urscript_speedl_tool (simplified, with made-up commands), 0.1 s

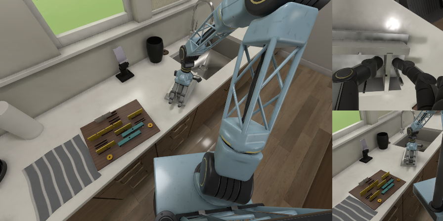R 101 697 606, -6 99 -11, -41 -13 -90, 18, tips 0 -22 176, 30 118 163, 0 19 178, -30 118 162. Camera 1676, 0 83 55, 100 0 0

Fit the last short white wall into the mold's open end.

speedl(in_tool([0.001, 0.014, -0.077, 0.00, 0.00, 0.00]), a=5)
rq_move(219)
set_thumb([0.000, 0.000, 0.000])
set_index([0.000, 0.000, 0.000])
set_middle([0.000, 0.000, 0.000])
set_ring([0.000, 0.000, 0.000])
